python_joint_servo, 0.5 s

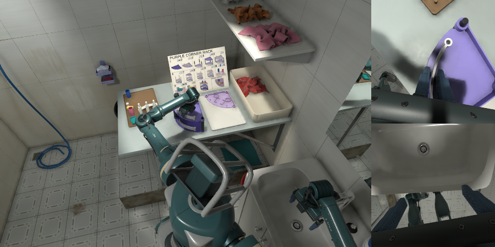R joints 107 52 -85 116 -72 101 -104, 380 -202 181, 0 0 -100, -18 -98 0, 110. L joints 80 97 -71 100 -106 108 112, 303 605 127, -14 32 -94, 93 38 -1, 14. Torso joints 348. Base. Camera -171 -304 1165, 31 60 -74, 85 -52 -6
right.servo_j([1.869, 0.913, -1.490, 2.033, -1.261, 1.770, -1.807])
right.gripper.move(0.110)
left.servo_j([1.400, 1.686, -1.231, 1.747, -1.853, 1.885, 1.947])
left.gripper.move(0.014)
torso.move(0.348)
base.move(0.000, 0.000, 0.000)

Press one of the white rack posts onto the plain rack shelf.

right.servo_j([1.870, 0.912, -1.489, 2.032, -1.260, 1.771, -1.806])
left.servo_j([1.475, 1.738, -1.200, 1.614, -1.900, 1.893, 1.635])
left.gripper.move(0.035)
